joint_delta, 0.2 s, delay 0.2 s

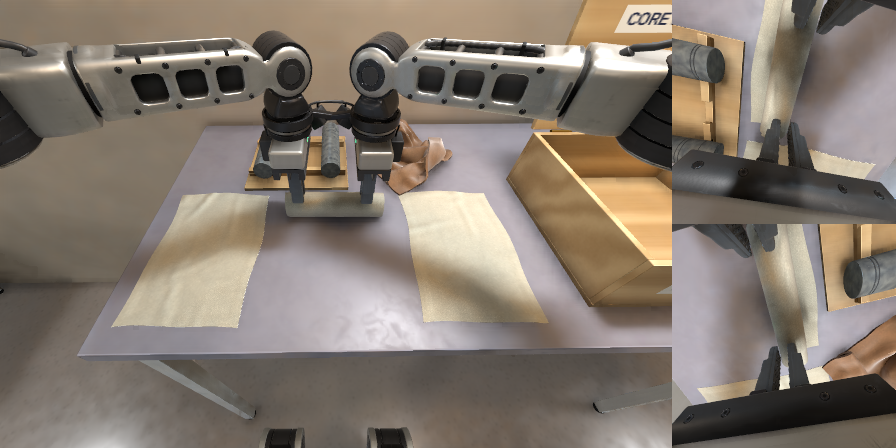R joints 92 19 -95 82 93 -86 -27, 487 -55 62, 0 0 -100, 100 0 0, 12. L joints 92 21 -95 83 93 -86 -29, 488 66 63, 0 0 -100, -100 1 0, 12. Torso joints 378. Base. Head 0 49. Camera 118 0 398, 66 0 -75, 0 -100 0

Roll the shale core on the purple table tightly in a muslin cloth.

R493511498533492506523500 L492511498532492506522500 B500500500
